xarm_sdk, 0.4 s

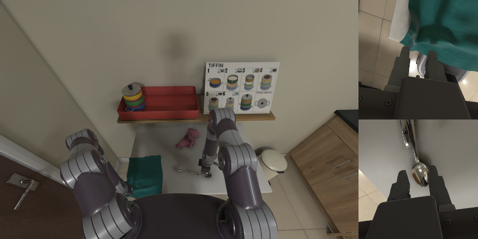R 364 -164 76, 0 0 -100, 97 -24 0, 30. L 229 315 45, 7 5 -100, 18 -98 -3, 26. Base. Head 0 48. Camera 22 1 960, 67 0 -74, 0 -100 0
right.set_servo_cartesian([364.0, -164.4, 76.3, -179.8, 0.1, 76.1])
right.set_gripper_position(275)
left.set_servo_cartesian([228.6, 315.2, 44.5, -178.1, -4.3, 10.1])
left.set_gripper_position(235)
base.move(0.0, 0.0, 0.0)
head.move(-0.1, 48.0)

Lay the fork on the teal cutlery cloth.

right.set_servo_cartesian([364.0, -164.4, 76.4, -179.8, 0.1, 76.1])
left.set_servo_cartesian([229.1, 315.3, 49.9, -178.2, -4.2, 10.1])
